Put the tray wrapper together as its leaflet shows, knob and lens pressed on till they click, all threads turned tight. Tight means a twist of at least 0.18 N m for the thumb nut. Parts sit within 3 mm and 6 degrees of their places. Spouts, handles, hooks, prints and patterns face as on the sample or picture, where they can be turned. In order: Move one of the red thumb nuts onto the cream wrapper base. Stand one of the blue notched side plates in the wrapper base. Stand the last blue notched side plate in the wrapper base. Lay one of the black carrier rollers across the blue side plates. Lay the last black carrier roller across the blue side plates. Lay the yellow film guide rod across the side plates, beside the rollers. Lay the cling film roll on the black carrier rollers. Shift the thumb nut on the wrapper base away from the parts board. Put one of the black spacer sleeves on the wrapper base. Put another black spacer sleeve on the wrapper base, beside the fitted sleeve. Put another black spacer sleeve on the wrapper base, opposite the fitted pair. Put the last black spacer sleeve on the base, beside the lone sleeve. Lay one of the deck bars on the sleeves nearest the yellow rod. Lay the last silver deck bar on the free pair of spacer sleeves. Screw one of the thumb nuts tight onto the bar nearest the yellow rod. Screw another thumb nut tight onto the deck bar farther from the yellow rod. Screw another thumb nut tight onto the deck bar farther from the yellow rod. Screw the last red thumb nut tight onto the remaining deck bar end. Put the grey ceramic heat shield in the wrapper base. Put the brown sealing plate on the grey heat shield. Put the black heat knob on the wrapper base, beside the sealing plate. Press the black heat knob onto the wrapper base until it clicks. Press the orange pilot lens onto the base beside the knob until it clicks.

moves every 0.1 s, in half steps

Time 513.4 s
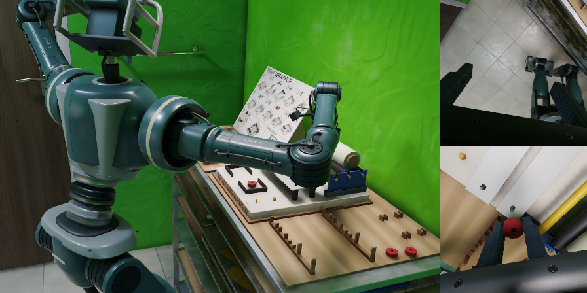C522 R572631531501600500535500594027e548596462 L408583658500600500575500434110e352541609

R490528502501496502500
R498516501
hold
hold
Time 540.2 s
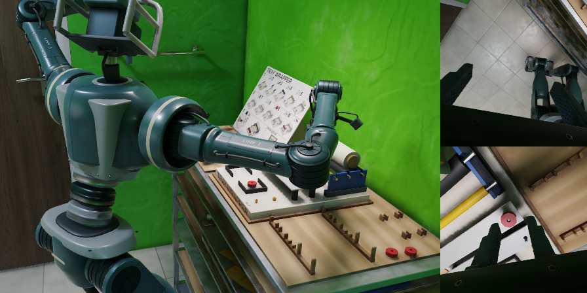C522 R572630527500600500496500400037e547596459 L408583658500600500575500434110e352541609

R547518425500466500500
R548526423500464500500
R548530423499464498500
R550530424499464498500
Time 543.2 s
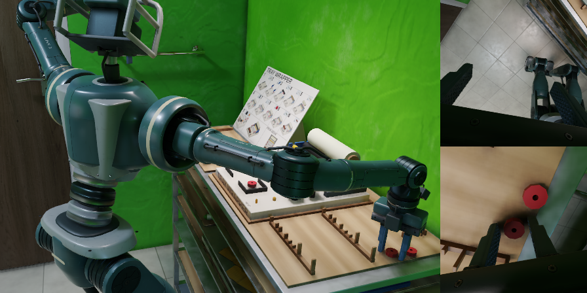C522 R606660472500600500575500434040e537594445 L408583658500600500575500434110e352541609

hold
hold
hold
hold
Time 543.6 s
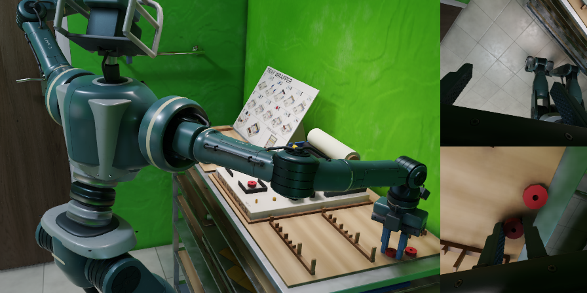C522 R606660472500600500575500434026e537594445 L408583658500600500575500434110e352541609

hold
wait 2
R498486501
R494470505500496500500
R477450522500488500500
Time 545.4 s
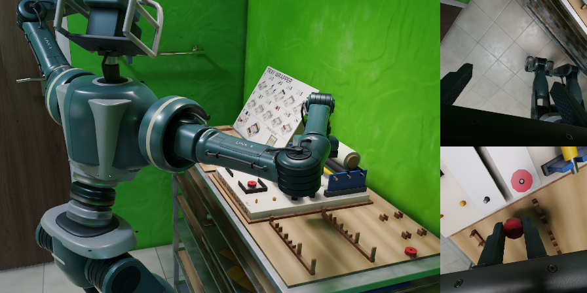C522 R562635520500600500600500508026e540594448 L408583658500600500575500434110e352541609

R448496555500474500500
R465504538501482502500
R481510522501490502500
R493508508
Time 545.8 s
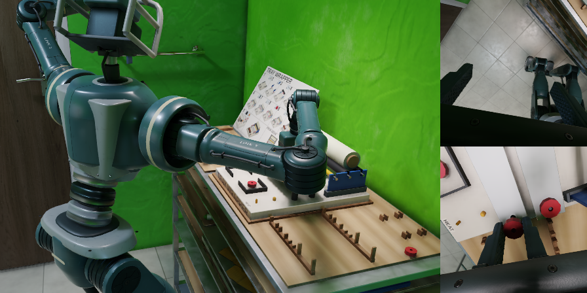C522 R556636527500600500598500519026e544596454 L408583658500600500575500434110e352541609

R496504502
R500502500500500500500
hold
hold
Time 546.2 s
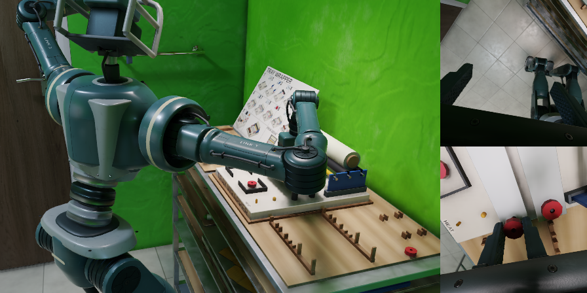C522 R556637527500600500598500520026e544596454 L408583658500600500575500434110e352541609

R500504500
R500508500
R502510499
R502510499
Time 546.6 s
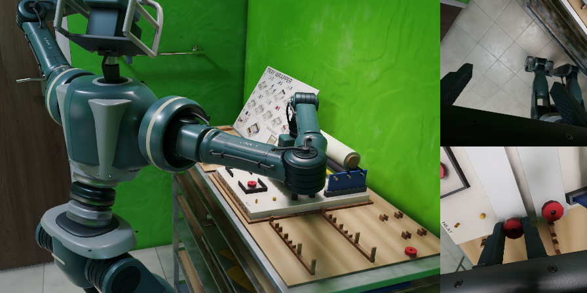C522 R556638527500600500598500520026e544596454 L408583658500600500575500434110e352541609

R500510500
R500510500
R500512500
R500510500
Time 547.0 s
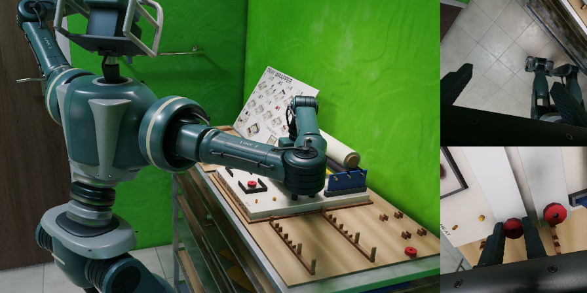C522 R556641527500600500598500520025e544596454 L408583658500600500575500434110e352541609

hold
hold
hold
R502502499500544500500
R502502499500588500500
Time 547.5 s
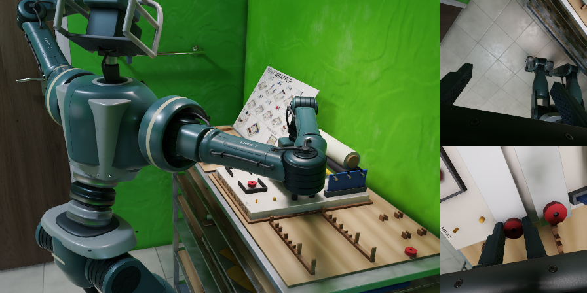C522 R556641527500600500600500507025e544596454 L408583658500600500575500434110e352541609

R502502499500606500500
R500502500499608498500
R500502500499606498500
R500502500500606500500
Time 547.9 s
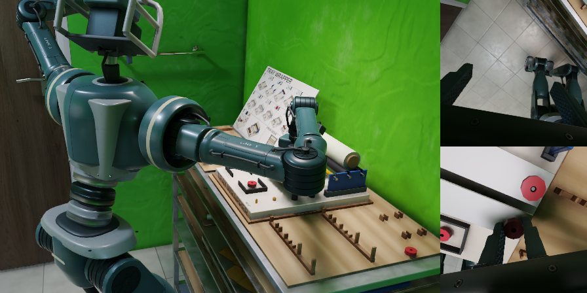C522 R556641527500600500581500442025e544597454 L408583658500600500575500434110e352541609

R500502500500604500500
R500502500500606500500
R500502500500606500500
R500502500500606500500
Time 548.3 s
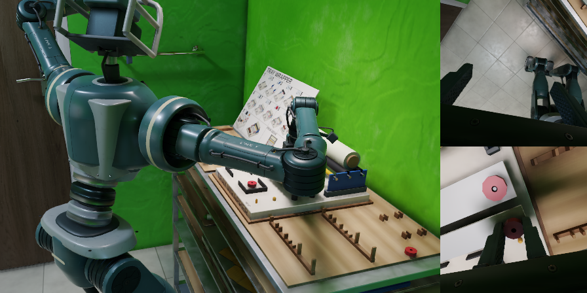C522 R556641527500600500506500400025e544597454 L408583658500600500575500434110e352541609

R500502500500606500500
R498502501498606501500e501494502 Le500500500
R499502503498608501500
R499502503500606500500
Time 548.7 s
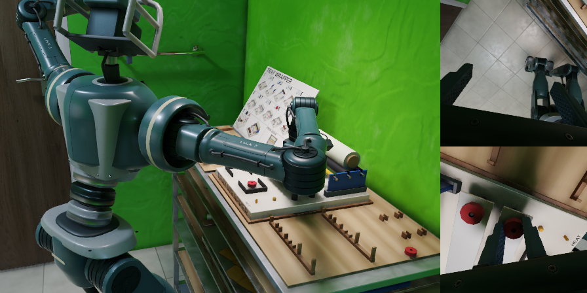C522 R556641527500600500440500420025e544596454 L408583658500600500575500434110e352541609

R499500503500604500500
R501500502500598500510
R501500502500562500500
R501500502500524500500
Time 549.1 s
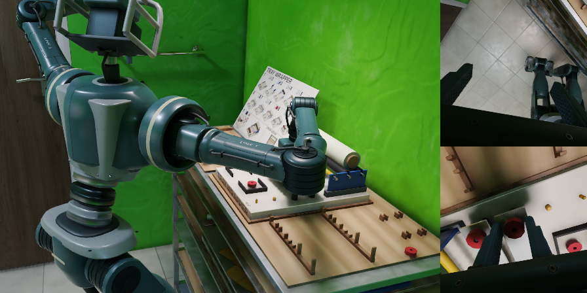C522 R556641527500600500402500482035e544596454 L408583658500600500575500434110e352541609

hold
hold
hold
R498500501500454500500
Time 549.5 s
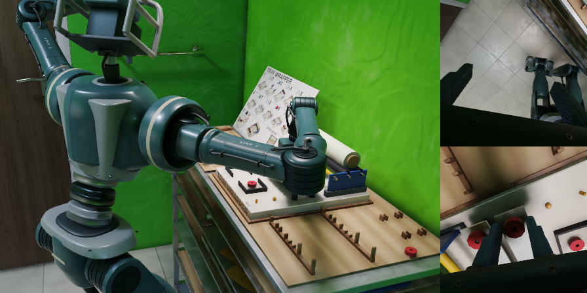C522 R556641527500600500401500484035e544596454 L408583658500600500575500434110e352541609

R498500501500410500500
R500500500500394500500
R500502500500392500500
R500500500500392500500
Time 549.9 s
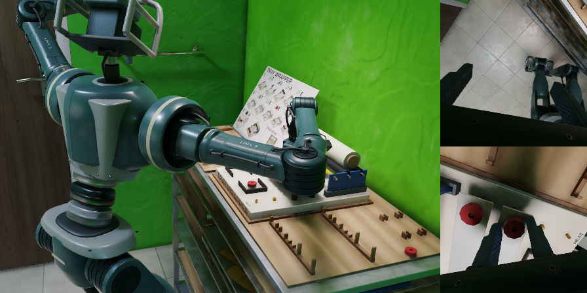C522 R556641527500600500445500416035e544596454 L408583658500600500575500434110e352541609

R500500500500394500500
R500500500500392500500
R500500500500392500500
R500500500500392500500
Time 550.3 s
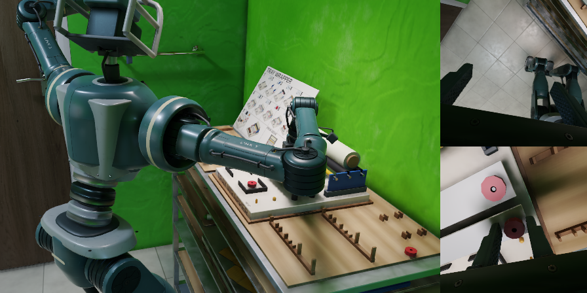C522 R556641527500600500523500403035e544597454 L408583658500600500575500434110e352541609

R500500500500392500500
R500500500500394500500
R502500499500394500500
R502500499500394500500
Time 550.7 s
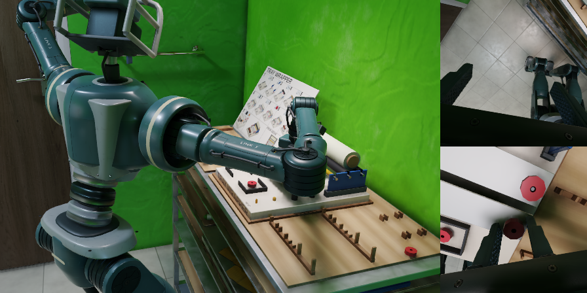C522 R556641527500600500586500449035e544597454 L408583658500600500575500434110e352541609

R500500500500392500500e501494497
R500500500500392500500
R500500500500394500500
R500500500500392500500
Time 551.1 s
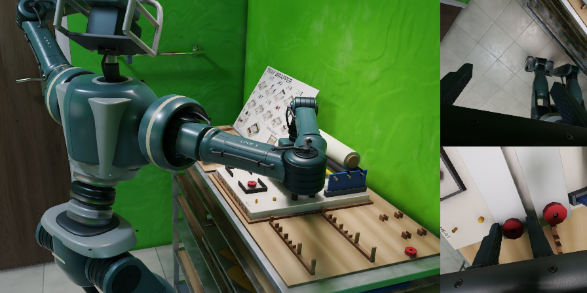C522 R556641527500600499596500527035e544596454 L408583658500600500575500434110e352540610

R500500500500392500500
R500500500500392500500
R500500500501392502500
R500500500501392502500
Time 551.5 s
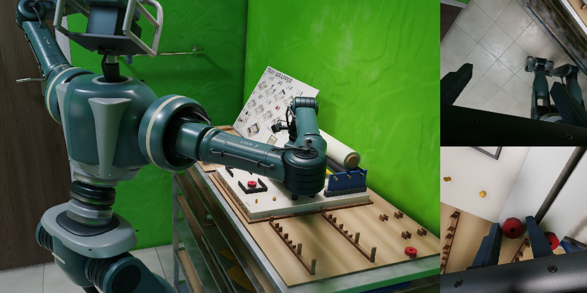C522 R556641527500600500547500588035e544596454 L408583658500600500575500434110e352540610

R500500500500394500500
R500500500500392500500
R500500500500392500500
R500500500500392500500
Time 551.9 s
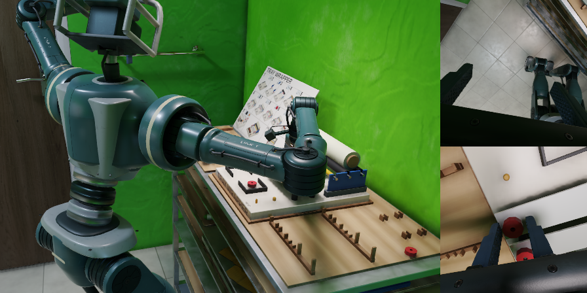C522 R556641527500600500479500598035e544597454 L408583658500600500575500434110e352540610

R500500500500392500500
R500500500500392500500
R500500500500400500500
R500500500500436500500
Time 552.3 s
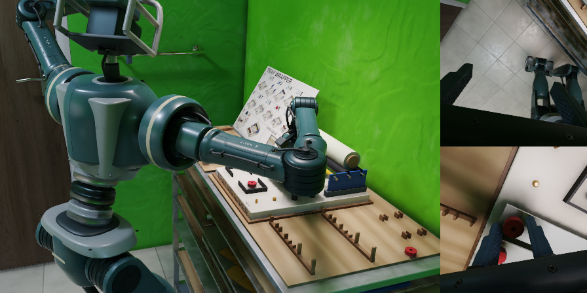C522 R556641527500600500413500549035e544597454 L408583658500600500575500434110e352540610

hold
hold
R499500498500500500480
hold
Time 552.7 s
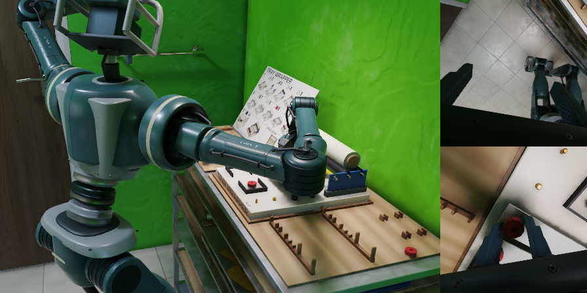C522 R556641527500600500411500545028e544597454 L408583658500600500575500434110e352540610

R500500500
hold
R500500500500508500500
R500500500500546500500
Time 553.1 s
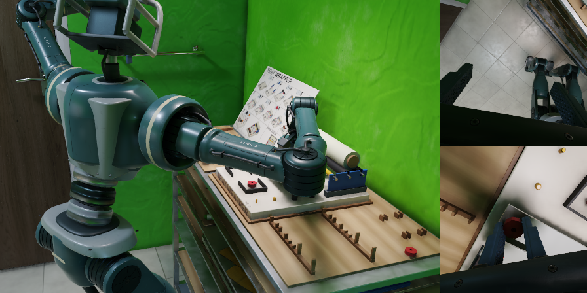C522 R556641527500600500412500547025e544597454 L408583658500600500575500434110e352540610

R500500500500586500500
R500500500500604500500e500494500 Le502500499
R500500500500606500500
R501500502500608500500
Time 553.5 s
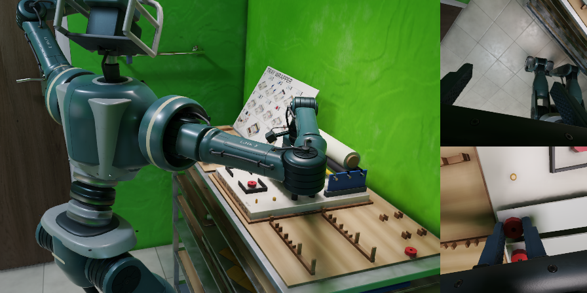C522 R556641527500600500473500596025e544596454 L408583658500600500575500434110e352540609

R501500502500608500500
R501500502500608500500
R501500502500608500500
R501500502500608500500
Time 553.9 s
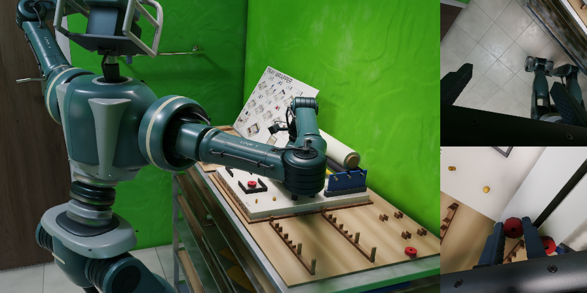C522 R556641527500600500551500586025e544596454 L408583658500600500575500434110e352540609

R501500502500608500500
R501500502500610500500
R501500502500608500500
R501500502500606500500
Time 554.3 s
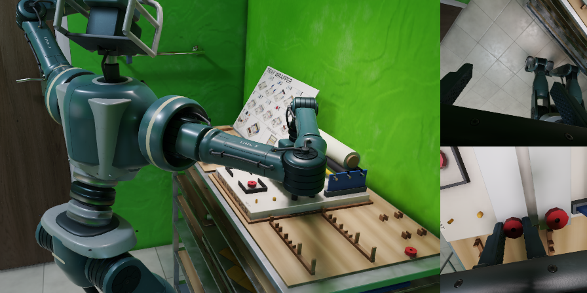C522 R556641527500600500598500522025e544597454 L408583658500600500575500434110e352540609

R501500502500608500500
R501500502500608500500
R501500502500610500500
R501500502500608500500
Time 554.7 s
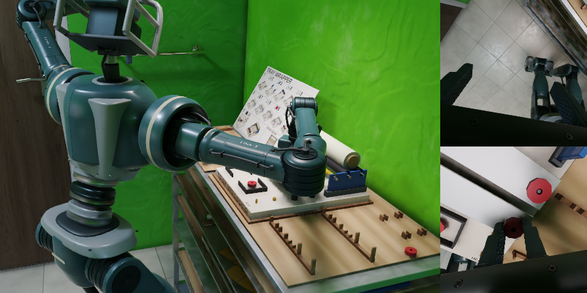C522 R556641527500600500583500445025e544597454 L408583658500600500575500434110e352540609

R501500502500608500500
R501500502500608500500e500494500 Le500502500
R501500502500608500500
R501500502500608500500
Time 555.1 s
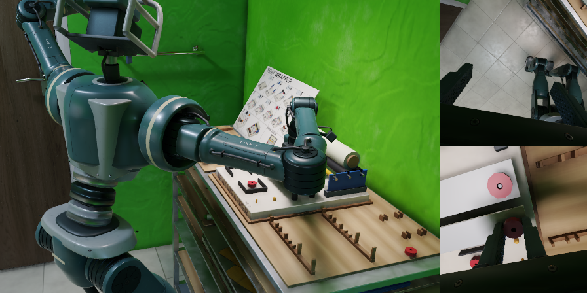C522 R556641527500600499518500402025e544596454 L408583658500600500575500434110e352541609

R501500502500608500500
R501500502500608500500
R501500502500608500500
R501500502500608500500
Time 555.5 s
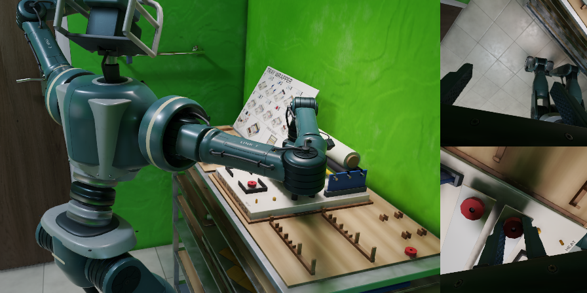C522 R556641527500600500450499414025e544596454 L408583658500600500575500434110e352541609

R501500502500608500500
R501498502500608500500
R501498502500600500510
R501498502500564500500
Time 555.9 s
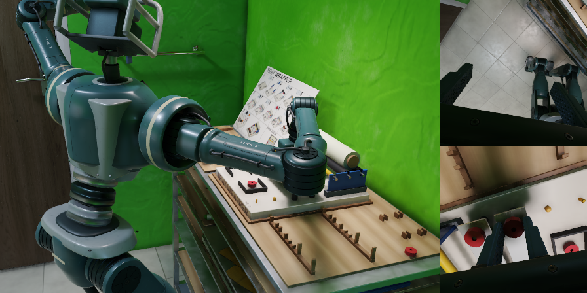C522 R556641527500600500402500481032e544596454 L408583658500600500575500434110e352541609

R500500500
hold
R501500497500500500500
R500500500
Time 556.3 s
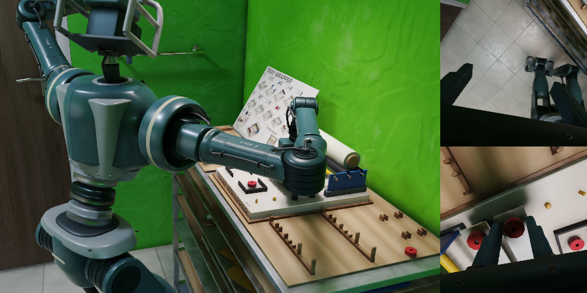C522 R556641527500600500401500485035e544596454 L408583658500600500575500434110e352541609

hold
hold
hold
R500500500500454500500
R500500500500410500500
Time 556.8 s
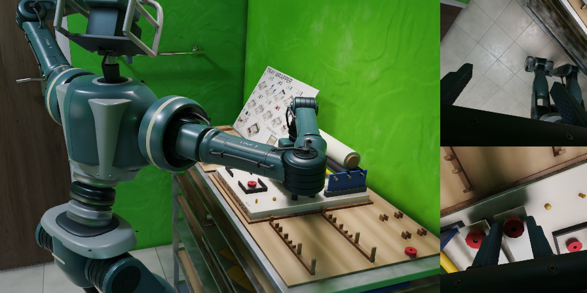C522 R556641527500600500404500472035e544597454 L408583658500600500575500434110e352541609

R500500500500396500500
R500500500500394500500
R500500500500390500500
R502500499500392500500
